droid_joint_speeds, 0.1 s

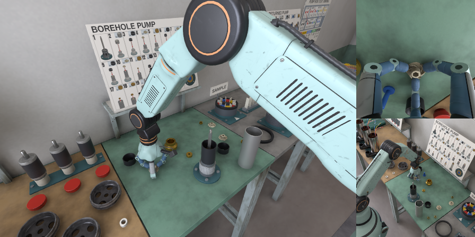R joints -14 46 90 -4 37 -77, 516 140 799, 0 0 -100, -8 100 0, 33, tips 0 -25 132, 21 13 132, -21 12 132. Torso joints 269. Base. Camera 75 308 1336, 70 -46 -55, -57 -82 -3

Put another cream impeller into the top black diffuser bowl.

[0.00, -0.09, 0.03, 0.00, 0.05, 0.00, 0.87, 0.000, 0.000, 0.000, 0.000, 0.000, 0.000, 0.000, 0.000, 0.000, 0.000, 0.000, 0.000, 0.00]
